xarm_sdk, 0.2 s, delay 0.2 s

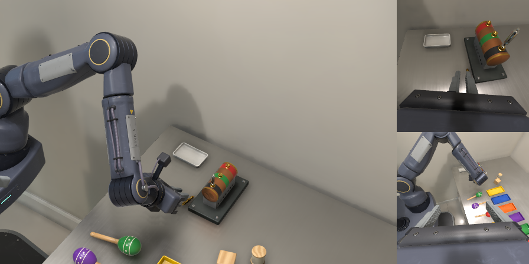R 363 -58 353, 12 72 -68, 99 -10 7, 110. L 527 336 29, 7 73 -68, 100 -9 0, 13. Camera 1206 -476 1320, -43 56 -71, 78 63 2
right.set_servo_cartesian([362.9, -58.3, 352.7, 174.2, -46.9, 88.7])
right.set_gripper_position(850)
left.set_servo_cartesian([526.6, 335.6, 28.9, -179.8, -47.0, 84.5])
left.set_gripper_position(99)

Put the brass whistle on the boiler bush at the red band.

right.set_servo_cartesian([362.9, -58.2, 352.6, 174.2, -46.9, 88.8])
left.set_servo_cartesian([534.5, 334.6, 29.5, -179.8, -47.0, 84.4])
